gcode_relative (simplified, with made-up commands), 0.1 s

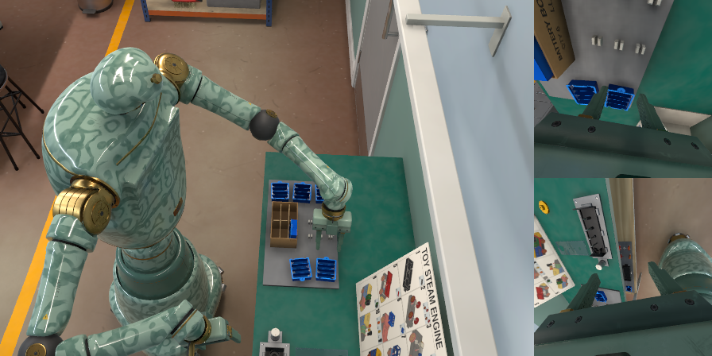R 405 -341 961, 27 21 -94, -88 -34 -33, 85. L 602 66 864, 7 -34 -94, 98 19 1, 52. Base. Camera 641 -751 2234, -17 59 -79, 96 29 1

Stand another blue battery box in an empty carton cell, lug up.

T2 G91 G1 X-0.2 Y-2.5 Z-9.8 A0.2 B0.1 C0.0 S28.0
